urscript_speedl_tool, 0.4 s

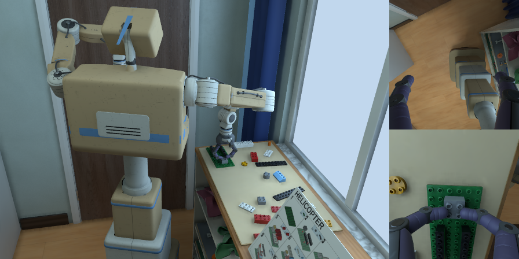R 172 950 1503, 1 100 -1, -97 0 -25, 17, tips 0 -17 130, 0 16 131. L -341 676 1637, 0 100 0, 99 0 -13, 126, tips 0 75 146, 0 -74 147. Base. Camera 1857, 1 46 89, 100 -3 0

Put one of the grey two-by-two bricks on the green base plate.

speedl(in_tool([0.000, 0.000, 0.007, 0.00, 0.00, 0.00]), a=5) # right
rq_move(251) # right
set_thumb([0.000, 0.000, 0.000]) # right
set_index([0.000, 0.000, 0.000]) # right
speedl(in_tool([0.000, 0.000, 0.000, 0.00, 0.00, 0.00]), a=5) # left
rq_move(0) # left
set_thumb([0.000, 0.000, 0.000]) # left
set_index([0.000, 0.000, 0.000]) # left
set_base([0.000, 0.000, 0.000])
